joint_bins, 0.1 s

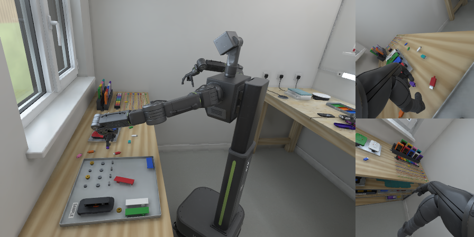R joints 102 73 -90 126 69 -75 56, 481 -266 1083, 0 -1 -100, 100 0 0, 81, tips 13 -11 103, 20 90 104, 5 89 105, -8 34 55, -18 33 50. L joints 70 73 -92 58 136 -64 -90, 479 512 881, 0 1 -100, -54 84 1, 18, tips 14 -18 90, 14 -61 91, 5 -36 62, -9 -34 55, -19 -34 49. Torso joints 738. Base. Camera -359 1148 1525, 49 -77 -42, -82 -57 8

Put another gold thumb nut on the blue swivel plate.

128 128 128 128 128 128 128 253 128 128 128 128 128 128 128 128 128 128 128 128 128 128 128 128 132 128 132 124 139 147 58 128 128 128 128 128 128 128 128 128 128 128 128 128 128 128 128 128 128 128
